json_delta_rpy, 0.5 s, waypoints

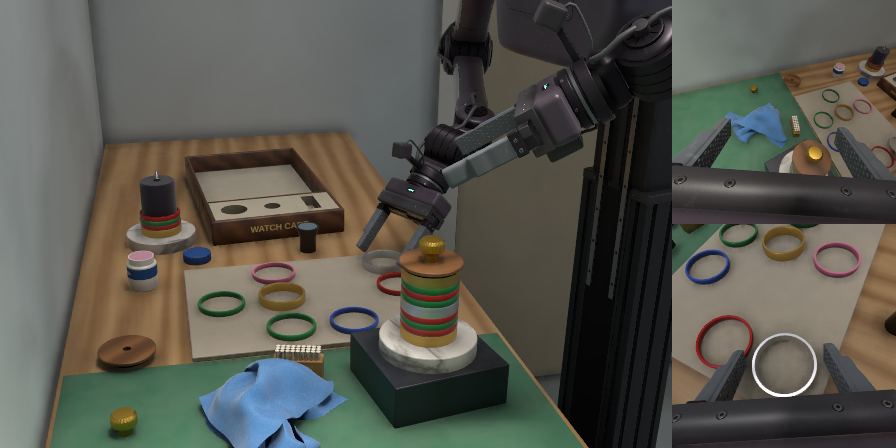R 341 -69 33, 68 22 -70, 30 -95 0, 82. L 458 333 322, 67 -51 -54, -61 -79 -1, 110. Base. Camera 922 1054 587, -37 -85 -37, -91 40 0

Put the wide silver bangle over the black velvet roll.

{"right": {"position": {"x": 0.1, "y": 0.4, "z": -7.0}, "rotation": {"roll": 0.0, "pitch": 0.0, "yaw": 0.1}, "grip": 0.59}, "left": {"position": {"x": -0.2, "y": -0.1, "z": 0.1}, "rotation": {"roll": 0.1, "pitch": 0.0, "yaw": 0.0}}}
